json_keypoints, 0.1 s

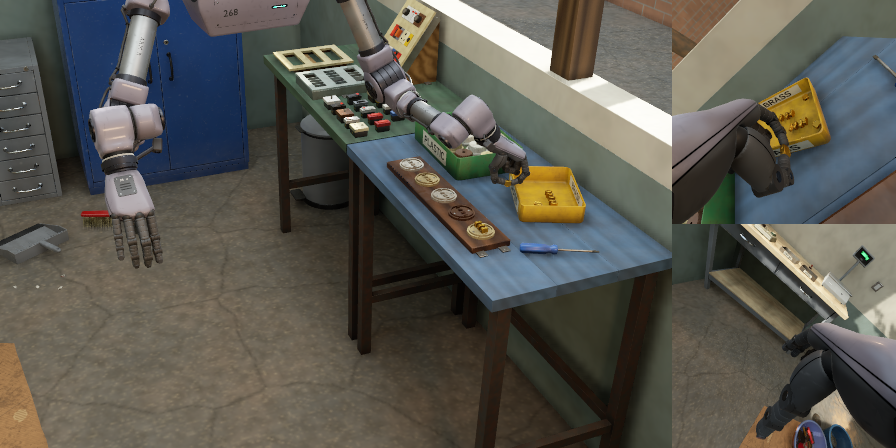R 592 -425 998, 0 0 -100, 100 0 0, 96, tips 15 -12 123, 26 105 124, 5 106 125, -16 106 122, -40 102 103. L 438 511 838, 0 0 -100, -17 -99 0, 3, tips 14 -33 108, 22 -59 111, 5 -45 63, -12 -43 56, -28 -40 51. Base. Camera 1955 -669 1820, -78 36 -50, 42 91 0
{"right": {"points": [591.7, -424.8, 1118.0, 533.8, -424.9, 998.0, 649.8, -424.8, 998.0], "thumb": [15.0, -12.1, 123.1], "index": [25.9, 105.4, 124.4], "middle": [5.0, 106.3, 125.3], "ring": [-16.1, 106.2, 121.7], "little": [-39.7, 102.0, 103.2]}, "left": {"points": [438.3, 511.7, 958.1, 436.0, 499.6, 838.2, 439.9, 522.7, 838.1], "thumb": [14.5, -33.4, 107.9], "index": [21.9, -59.0, 111.0], "middle": [5.0, -44.6, 62.8], "ring": [-11.8, -42.7, 55.7], "little": [-27.7, -39.7, 50.9]}, "base": [0.0, 0.0, 0.000]}

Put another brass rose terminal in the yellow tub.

{"right": {"points": [591.8, -424.6, 1118.0, 533.9, -424.8, 998.0, 649.9, -424.7, 998.0]}, "left": {"points": [436.8, 572.0, 957.1, 433.5, 561.9, 837.2, 439.3, 581.0, 837.1], "thumb": [18.8, -53.1, 96.4], "index": [19.9, -36.8, 93.8], "ring": [-11.5, -41.9, 56.4], "little": [-27.2, -38.9, 51.6]}, "base": [0.0, 0.1, 0.000]}
